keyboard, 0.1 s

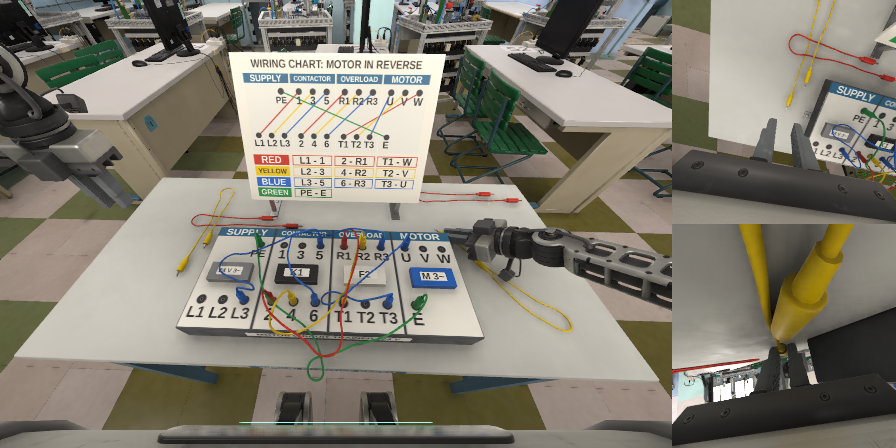R 300 481 367, -57 57 59, -71 1 -70, 12. L -399 281 293, 0 100 -1, 100 0 0, 21. Base. Head 0 50. Camera 496, 0 77 64, 100 0 0

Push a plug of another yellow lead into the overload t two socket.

R> r2 x6
